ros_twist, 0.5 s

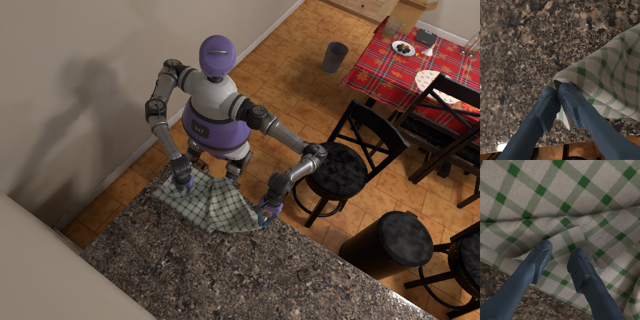R 505 166 44, -1 1 -100, -34 94 1, 20. L 471 551 146, 42 8 -91, 2 -100 -7, 2. Camera 927 593 1249, -50 -21 -84, -54 84 11

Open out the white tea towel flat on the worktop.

right_twist: {linear: {x: -0.014, y: -0.006, z: 0.064}, angular: {x: -0.02, y: 0.00, z: 0.15}}
right_gripper: {position: 0.060}
left_twist: {linear: {x: 0.000, y: 0.000, z: 0.000}, angular: {x: 0.00, y: 0.00, z: 0.00}}
left_gripper: {position: 0.000}
